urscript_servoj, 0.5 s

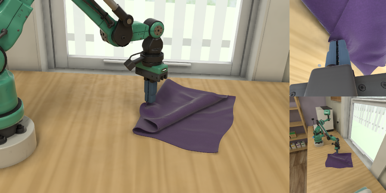R joints 12 39 135 -1 90 -17, 359 -81 38, 0 -1 -100, 8 -100 1, 2. Camera -195 -615 420, 63 63 -44, 72 -69 4
servoj([0.2157, 0.6853, 2.3620, -0.0137, 1.5686, -0.2990])
rq_move(249)

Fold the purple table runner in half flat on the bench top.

servoj([0.4581, 0.7972, 2.1766, -0.0114, 1.5703, -0.3564])
rq_move(245)
